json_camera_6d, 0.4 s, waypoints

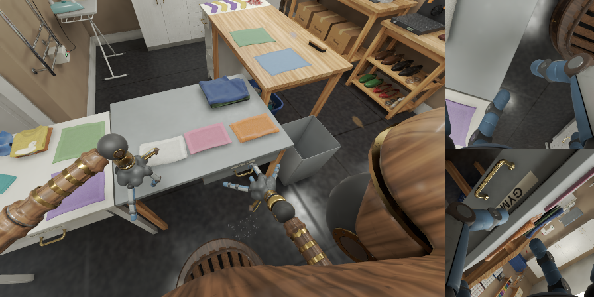R 145 127 935, -30 -40 87, -17 -87 -46, 51, tips 0 -35 179, 146 0 157, 0 35 179, -146 0 157. L -340 153 798, -1 56 83, 100 1 1, 50, tips 0 35 179, 143 0 160, 0 -35 179, -146 0 157. Base. Head -20 56. Camera 1675, 0 -56 -83
{"right": {"position": [0.145, 0.127, 0.935], "rotation": [-0.941, 0.279, -0.193, -0.166, -0.875, -0.455], "gripper": 0.051, "thumb": [0.000, -0.035, 0.179], "index": [0.146, 0.000, 0.157], "middle": [0.000, 0.035, 0.179], "ring": [-0.146, 0.000, 0.157]}, "left": {"position": [-0.340, 0.153, 0.798], "rotation": [0.004, -0.826, 0.564, 1.000, 0.009, 0.007], "gripper": 0.050, "thumb": [0.000, 0.035, 0.179], "index": [0.143, 0.000, 0.160], "middle": [0.000, -0.035, 0.179], "ring": [-0.146, 0.000, 0.157]}, "base": [0.000, 0.000, 0.000], "head": [-0.348, 0.977]}

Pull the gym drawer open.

{"right": {"position": [0.146, 0.172, 1.032], "rotation": [-0.938, 0.287, -0.192, -0.174, -0.873, -0.456], "gripper": 0.051, "thumb": [0.000, -0.035, 0.179], "index": [0.146, 0.000, 0.157], "middle": [0.000, 0.035, 0.179], "ring": [-0.146, 0.000, 0.158]}, "left": {"position": [-0.340, 0.153, 0.798], "rotation": [0.004, -0.826, 0.564, 1.000, 0.010, 0.007], "gripper": 0.050, "thumb": [0.000, 0.035, 0.179], "index": [0.147, 0.000, 0.156], "middle": [0.000, -0.035, 0.179], "ring": [-0.146, 0.000, 0.157]}, "base": [0.000, 0.000, 0.000], "head": [-0.346, 0.977]}
